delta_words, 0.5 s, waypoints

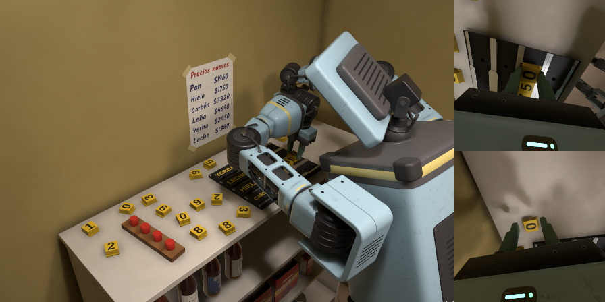R 229 704 1367, -1 100 0, 74 1 -67, 44. L 232 719 1165, -8 99 10, 68 13 -72, 33. Base. Camera 766, -1 52 85, 100 1 0

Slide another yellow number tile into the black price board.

R right 0 tipaway 0 L down 11 near 2 tipaway 0 close 9 B500500500
